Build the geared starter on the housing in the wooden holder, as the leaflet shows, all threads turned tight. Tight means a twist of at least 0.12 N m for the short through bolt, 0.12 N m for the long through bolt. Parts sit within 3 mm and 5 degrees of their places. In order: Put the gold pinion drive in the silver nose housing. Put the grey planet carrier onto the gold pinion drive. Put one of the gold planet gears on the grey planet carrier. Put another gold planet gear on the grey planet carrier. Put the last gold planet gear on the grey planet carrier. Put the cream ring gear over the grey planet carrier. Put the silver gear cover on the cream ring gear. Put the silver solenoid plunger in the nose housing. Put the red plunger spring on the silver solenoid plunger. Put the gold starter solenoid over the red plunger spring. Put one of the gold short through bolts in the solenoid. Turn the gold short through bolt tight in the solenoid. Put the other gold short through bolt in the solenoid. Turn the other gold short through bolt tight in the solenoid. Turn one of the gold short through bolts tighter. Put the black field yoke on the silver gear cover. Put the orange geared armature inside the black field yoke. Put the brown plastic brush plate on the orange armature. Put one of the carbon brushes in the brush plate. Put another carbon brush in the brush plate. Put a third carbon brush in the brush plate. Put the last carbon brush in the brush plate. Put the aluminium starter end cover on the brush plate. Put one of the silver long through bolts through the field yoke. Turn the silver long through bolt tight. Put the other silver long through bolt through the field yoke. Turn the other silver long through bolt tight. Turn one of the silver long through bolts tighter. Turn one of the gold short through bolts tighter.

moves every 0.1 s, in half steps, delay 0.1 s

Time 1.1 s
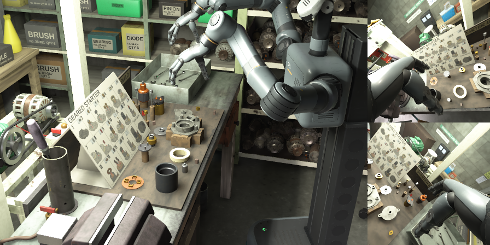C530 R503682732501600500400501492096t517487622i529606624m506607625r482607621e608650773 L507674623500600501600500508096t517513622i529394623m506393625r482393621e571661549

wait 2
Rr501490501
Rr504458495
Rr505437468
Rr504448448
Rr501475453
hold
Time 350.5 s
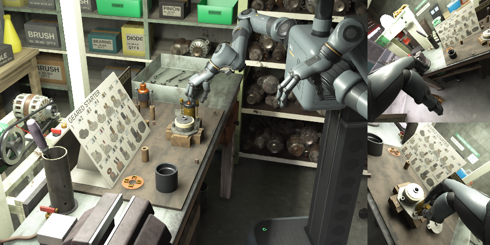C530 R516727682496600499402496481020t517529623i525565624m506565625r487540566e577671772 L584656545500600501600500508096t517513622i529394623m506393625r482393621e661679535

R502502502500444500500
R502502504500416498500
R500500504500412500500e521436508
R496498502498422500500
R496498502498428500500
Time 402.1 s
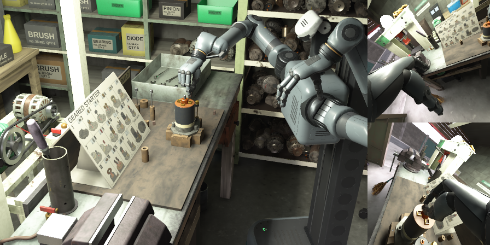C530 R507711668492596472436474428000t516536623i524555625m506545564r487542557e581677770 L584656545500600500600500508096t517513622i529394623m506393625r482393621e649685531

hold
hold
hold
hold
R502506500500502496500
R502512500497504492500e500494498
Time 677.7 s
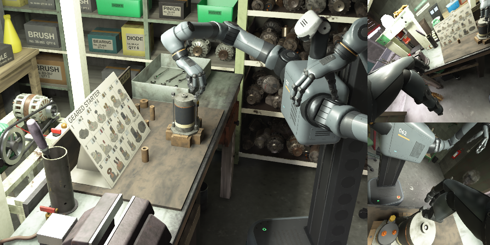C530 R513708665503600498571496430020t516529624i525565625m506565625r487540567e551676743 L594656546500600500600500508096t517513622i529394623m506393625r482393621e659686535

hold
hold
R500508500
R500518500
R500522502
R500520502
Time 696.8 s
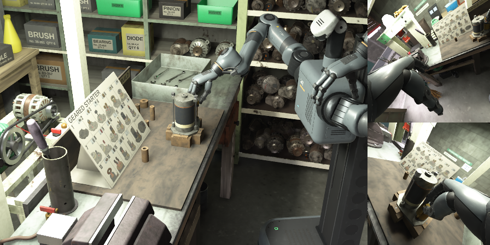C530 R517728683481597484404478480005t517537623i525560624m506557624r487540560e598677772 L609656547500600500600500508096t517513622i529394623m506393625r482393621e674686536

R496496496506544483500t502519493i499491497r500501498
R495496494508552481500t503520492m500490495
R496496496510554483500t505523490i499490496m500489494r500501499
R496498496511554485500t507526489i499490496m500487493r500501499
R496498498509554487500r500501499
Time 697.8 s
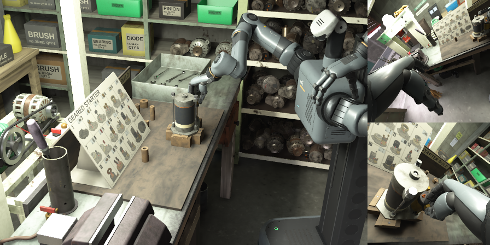C530 R515728682497600503422496562004t511537623i524557623m506557624r486543556e573669749 L609656547500600500600500508096t517513622i529394623m506393625r482393621e674686536

R496500498500554500500t512526489i499489496m500491496e477484450
R494500499500552500500i499487495m500495498e489466447
R494498499500548500500e495458444
R494498499500534500500t513525489m500496498e498468458 L500500500
R494500499500516500500
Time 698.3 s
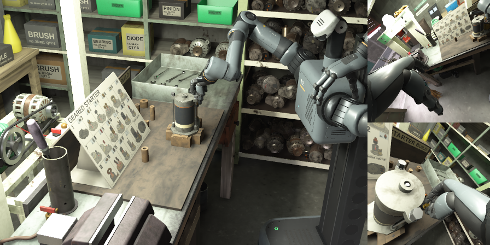C530 R516728682499600505462495592002t512538623i525559624m506552622r486543556e568661734 L610656547500600500600500508096t517513622i529394623m506393625r482393621e674686536

Rt514526489
hold
R496500502
Rt515526488
R496500500 L498500500
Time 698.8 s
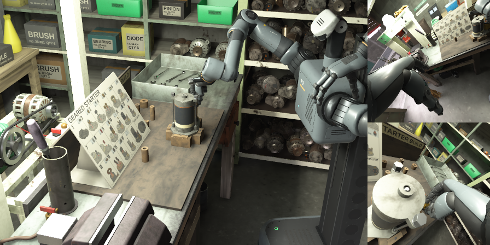C530 R515728682499600506465494594002t512538623i525559624m506553623r486543556e568661733 L610656547500600500600500508096t517513622i529394623m506393625r482393621e674686536

Rt507514495i499493498m500497499
Rt495499501i500499500m500499500
Rt494497501i500501500m500500499
Rt495497500m500501499 L498500500
Rt495498499i500502500m500502500
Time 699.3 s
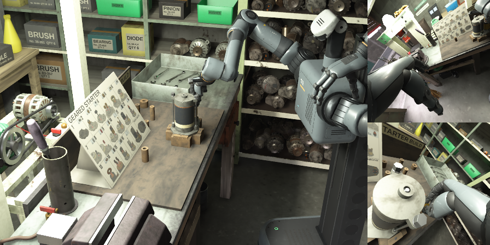C530 R515728682499600506466494594006t518536624i525561625m506554623r486543556e568661733 L610656547500600500600500508096t517513622i529394623m506393625r482393621e674686536

Rt496498499i500502500m500503500
Rt498494499i501506500m500509501r500499504
Rt501495500i501507499m500511501r500498506
Rt503496501i500504500m500510502r500497507
Ri500499500m500504501r500499506
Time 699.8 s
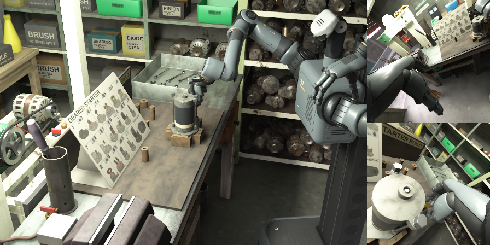C530 R515728682499600505466495594018t514530623i525567624m506562623r487541560e568661733 L609656547500600500600500508096t517513622i529394623m506393625r482393621e674686536

R500492500t502500500i500496500m500500501r500500504e506490497
R500478500i500497500m500498500e513476493
R500476500e515474493
R502486500r500500501
hold
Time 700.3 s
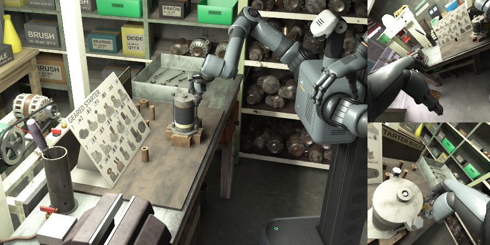C530 R515725682499600505466495594020t516529623i525565624m506565625r487540566e570657732 L609656547500600500600500508096t517513622i529394623m506393625r482393621e674686536

hold
hold
hold
R500500500
R500500500500492500500
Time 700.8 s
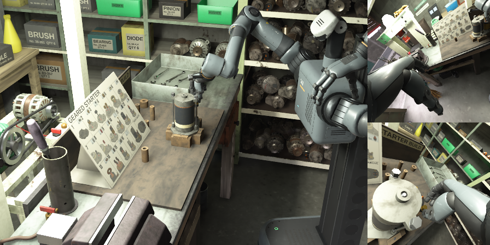C530 R515724682499600505466495594020t516529623i525565624m506565625r487540567e570657732 L609656547500600500600500508096t517513622i529394623m506393625r482393621e674686536

R498498500500476500500
R500498500498454500500
R502498502498436500500
R504498502500426500500e536504565
R502498502500420502500
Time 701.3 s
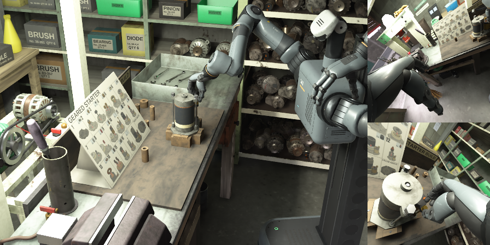C530 R515724682498600504433496574020t516529623i525565624m506565625r487540567e573657739 L609656547500600500600500508096t517513622i529394623m506393625r482393621e674686536

R502498502497420506500
R505500506493422511500
R505500506491434513500
R503498506491450513500
R500498502493468509500
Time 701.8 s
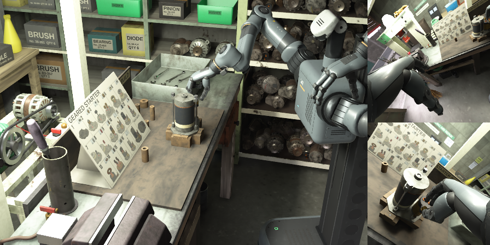C530 R516724682490599496402490516020t516529623i525565624m506565625r487540567e587664760 L609656548500600500600500508096t517513622i529394623m506393625r482393621e674686536

R500500500494486505500
hold
hold
hold
R500510502500500498500e500494496
R500520502
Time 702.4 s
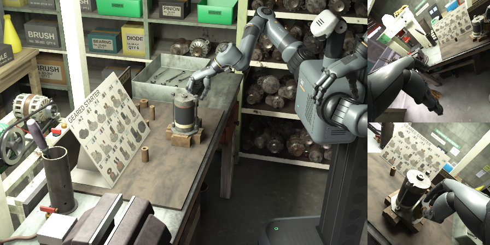C530 R516723682487599491401488506020t516529623i525565624m506565625r487540567e591667765 L609656547500600500600500508096t517513622i529394623m506393625r482393621e674686536

R500522500
R502520500
hold
R500504500
hold
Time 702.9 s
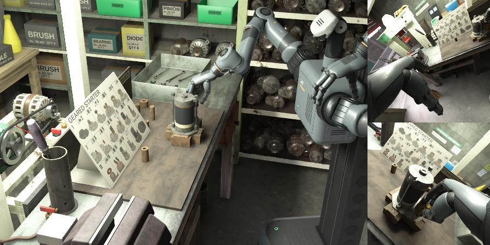C530 R516728682488599491401488506020t516529623i525565624m506565625r487540567e591667764 L609656547500600500600500508096t517513622i529394623m506393625r482393621e674686536

hold
Rt500501500i500498500m500497500
Rt500504500i500496500m500495500
Ri500496500m500495500
Rt500504500i500496500m500495500
Rt500503500i500496500m500495500
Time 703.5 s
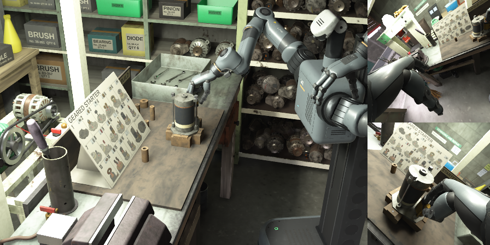C530 R516728682488599491401488506012t517533623i525561624m506561625r487540567e591667764 L609656547500600500600500508096t517513622i529394623m506393625r482393621e674686536

Rt500503500i500495500m500500499
Rt500499500i500495500m500501499
Rt501505499i500498499m500496498
R502500500502500500500t502513496i500495497m500491497r500500497
Rt502518493i499491496m500489496
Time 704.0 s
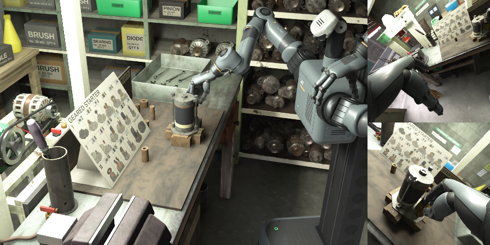C530 R516728682488599491401488506008t517535623i525558625m506559624r487540566e591667764 L609656547500600500600500508096t517513622i529394623m506393625r482393621e674686536

Rr500500497
R500498500t501516494m500490496r500500497
Rr500500497
Rr500500497
R500498500500502500500r500500497
R500498500502512498500
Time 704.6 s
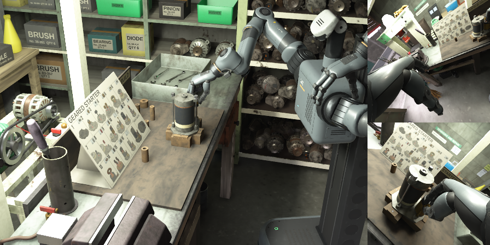C530 R516728682488599492401488506006t517536623i524558624m506558624r487540561e590667764 L609656547500600500600500508096t517513622i529394623m506393625r482393621e674686536

R500498498503524494500r500501497
R498498496507540489500
R497496494509552485500
R497496494507558489500t503519493i499491497m500489495r500501499e454468434
R498498496504560496500t504517494i499493497
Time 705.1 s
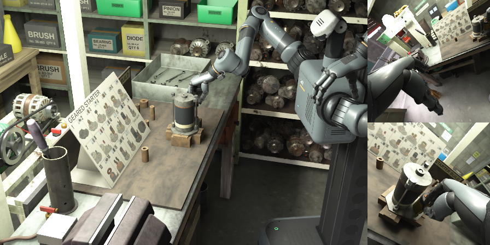C530 R515728682494600499406495533005t515536623i524557624m506558625r487541557e582663755 L609656547500600500600500508096t517513622i529394623m506393625r482393621e674686536

R500498498502560498500t506520492i499493497m500487493r500501499
R500498498500560498500t508522491i499492497m500486493
R500498500500558500500t509524491m500484492r500501500
R500498500500560500500t511523490e475490446
R502500500500560498500t512524490m500483491
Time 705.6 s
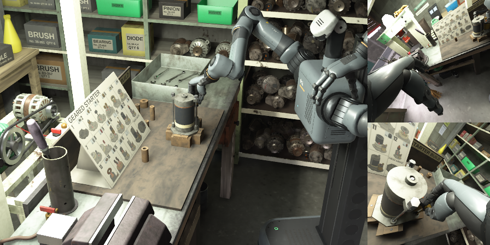C530 R514728682497600503436496577004t511537622i524554623m506559625r486543556e572659740 L609656547500600500600500508096t517513622i529394623m506393625r482393621e674686536

R502500502500558498500e483488445
R504500502500552500500t504520491i500497498m500480489e495476444
R504500502500544500500e501472448
R506500501500528498500
Ri500499500m500478489
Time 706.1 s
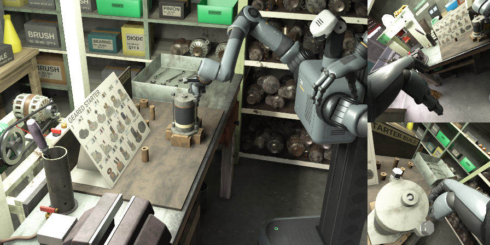C530 R514728682499600505480495598001t518539622i524551622m506562626r486543557e569655726 L609656547500600500600500508096t517513622i529394623m506393625r482393621e674686536

Rt500519492i499493498m500483493
hold
hold
Rt500520491i499492496m500484492
hold
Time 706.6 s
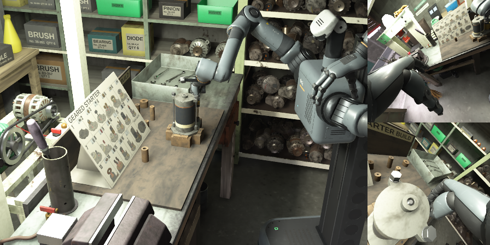C530 R514728682500600505485495599000t520541621i524552623m506559626r486543557e569654724 L609656547500600500600500508096t517513622i529394623m506393625r482393621e674686536

Rt499512495i500497498m500489494r500499502
Rt498499500i501506501m500498497r500497506
Rt497489502i501511502m500505499r500499507
Rt497487502i501511502m500505499r500499506
Rt496486502m500505500r500499505
hold
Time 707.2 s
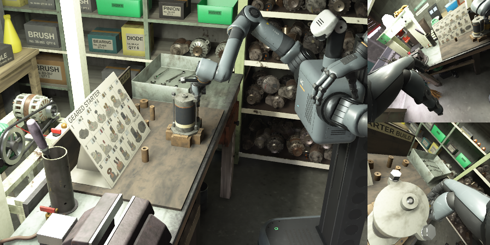C530 R514728682500600505485495599016t518531623i525563624m506564624r487541564e569654724 L609656547500600500600500508096t517513622i529394623m506393625r482393621e674686536

Rt499498500m500501500
R498498502t500502500m500499500r500500501e504494498
R500486502e511482491
R500474500e519472488
R500480500e513480491
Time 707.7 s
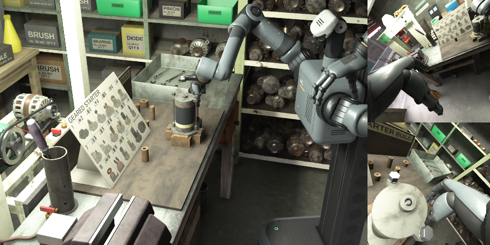C530 R514726682500600505485495599020t517529624i525565625m506565625r487540567e570652724 L609656547500600500600500508096t517513622i529394623m506393625r482393621e674686536

R500492500
hold
hold
hold
hold
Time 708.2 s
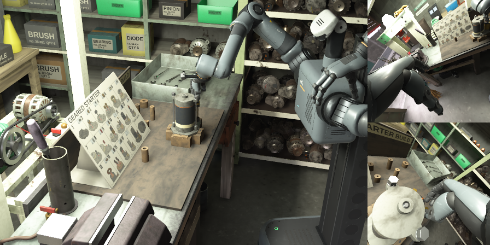C530 R514724682500600505485495599020t517529624i525565625m506565625r487540567e572650723 L609656547500600500600500508096t517513622i529394623m506393625r482393621e674686536

R502478500t500497500i500502500m500503500
R500454500t500492500i501508500m500508500e520476494
R500432500t500487500i501513500m500513500e531464489
R500422504500494502500t500483500i502517500m500517500e532468499
R500430520500476500500t500482500i502518500m500518500e533478533
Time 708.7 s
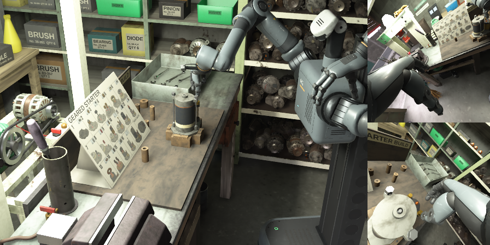C530 R514713682500600505484495599039t517520624i526574625m506574625r487540567e575646721 L609656547500600500600500508096t517513622i529394623m506393625r482393621e674686536

R496446539500456500500t500481500i502518500m500518500e538488565
R495464553498444500500t501485501i502517500m500518500e542500586
R495478557498440500500t500483498i502516499m500518500e545512596
R497484555498438498500t500487498e544528600
R495484555500438498500i501506499
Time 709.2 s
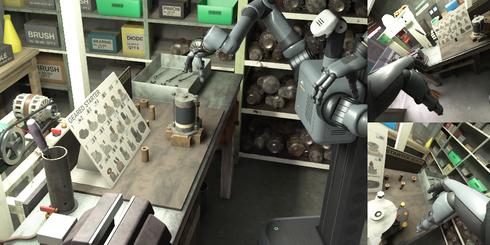C530 R513702693498600503443497582094t517493624i529603624m506603625r487540567e586644739 L609656548500600500600500508096t517513622i529394623m506393625r482393621e674686536

R495486555500438498500t500496499
R495486555498438498500
R495484557498436500500
R495484557500438500500
R497486555500438498500
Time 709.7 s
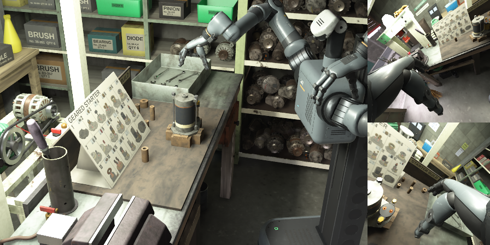C530 R512698708499600501407499537096t517487622i529605624m506607625r487540567e599656762 L609656547500600500600500508096t517513622i529394623m506393625r482393621e674686536

R495486551500440498500
R496488543502450498500
R497490532502464500500
R498494516500480500500
hold
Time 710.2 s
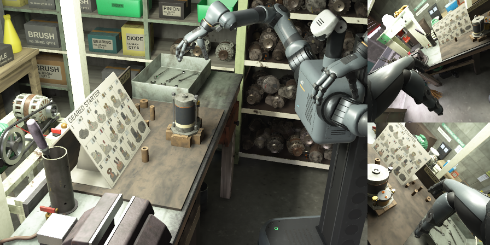C530 R511695719500600500400500493096t517487622i529605624m506607625r487540567e609665771 L609656547500600500600500508096t517513622i529394623m506393625r482393621e674686536

hold
hold
hold
hold
hold
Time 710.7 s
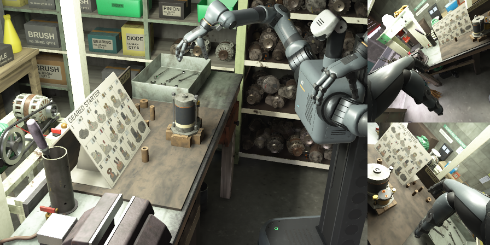C530 R511695719500600500400500492096t517487622i529605624m506607625r487540567e609666772 L609656547500600500600500508096t517513622i529394623m506393625r482393621e674686536

hold
hold
hold
hold
hold
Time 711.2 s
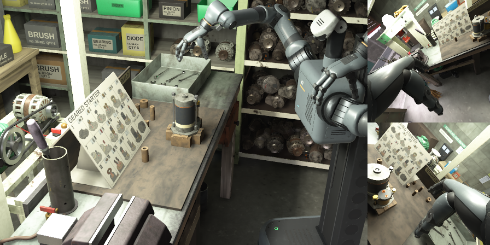C530 R511695719500600500400500492096t517487622i529605624m506607625r487540567e609666771 L609656547500600500600500508096t517513622i529394623m506393625r482393621e674686536

done
